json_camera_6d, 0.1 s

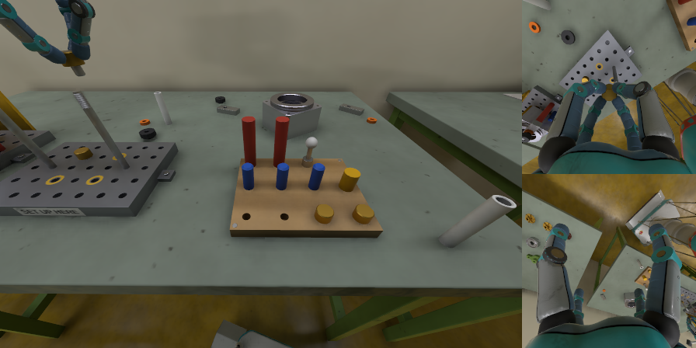R 491 -127 -106, 1 76 65, -95 -20 24, 126, tips 0 -73 123, 72 0 123, 0 72 123, -72 0 123. L -232 -148 206, 1 75 66, 100 -4 2, 17, tips 0 15 122, 15 0 123, 0 -15 123, -15 0 123. Base. Camera 1031, 0 -75 -66
{"right": {"position": [0.491, -0.127, -0.106], "rotation": [-0.309, 0.624, -0.717, -0.951, -0.196, 0.239], "gripper": 0.126, "thumb": [0.000, -0.073, 0.123], "index": [0.072, 0.000, 0.123], "middle": [0.000, 0.072, 0.123], "ring": [-0.072, 0.000, 0.123]}, "left": {"position": [-0.232, -0.148, 0.206], "rotation": [-0.041, -0.663, 0.747, 0.999, -0.036, 0.023], "gripper": 0.017, "thumb": [0.000, 0.015, 0.122], "index": [0.015, 0.000, 0.123], "middle": [0.000, -0.015, 0.123], "ring": [-0.015, 0.000, 0.123]}, "base": [0.000, 0.000, 0.000]}

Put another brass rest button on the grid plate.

{"right": {"position": [0.491, -0.127, -0.105], "rotation": [-0.309, 0.624, -0.717, -0.951, -0.196, 0.240], "gripper": 0.126, "thumb": [0.000, -0.073, 0.123], "index": [0.072, 0.000, 0.123], "middle": [0.000, 0.072, 0.123], "ring": [-0.072, 0.000, 0.123]}, "left": {"position": [-0.258, -0.130, 0.235], "rotation": [0.004, -0.662, 0.749, 1.000, -0.001, -0.006], "gripper": 0.002, "thumb": [0.000, 0.008, 0.119], "index": [0.002, 0.000, 0.116], "middle": [0.000, -0.001, 0.116], "ring": [-0.001, 0.000, 0.116]}, "base": [0.000, 0.000, 0.000]}
